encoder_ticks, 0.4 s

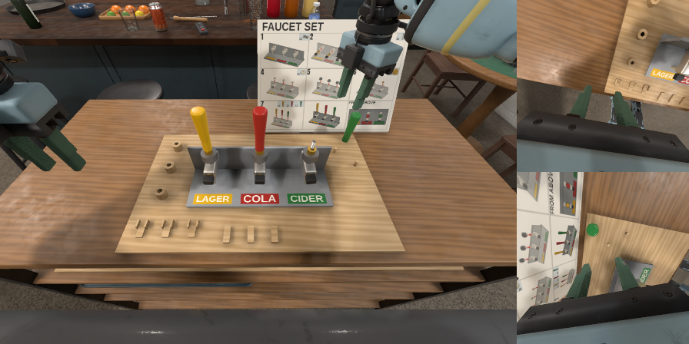R joints 128 27 -92 64 -82 99 -76, 621 -214 174, -1 -1 -100, -91 -40 1, 44. L joints 134 67 -87 120 -73 103 -125, 405 316 192, 0 0 -100, 0 -100 0, 40. Torso joints 416. Base. Head 0 51. Camera 185 0 438, 63 0 -78, 0 -100 0
3503,2352,1005,2778,1115,3174,1183,44,3575,2805,1055,3413,1212,3220,631,40,416,0,0,2048,2047,2629

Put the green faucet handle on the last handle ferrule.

3466,2359,1011,2681,1079,3155,703,44,3575,2805,1055,3413,1212,3220,631,40,416,0,0,2048,2047,2629
